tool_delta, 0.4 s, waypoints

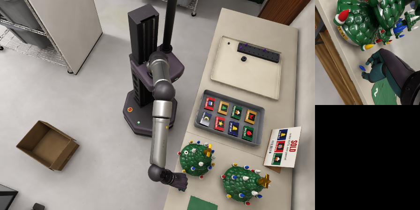R 159 1072 32, 4 94 -34, 99 0 13, 14, tips 15 26 124, 16 67 126, 6 43 74, -10 40 66, -21 39 59. Base. Camera 1953, 4 91 41, 100 -5 0

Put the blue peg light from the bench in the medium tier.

R501508524499500499501t500500500i500500500m500500500r500500500l500500499 B500500500
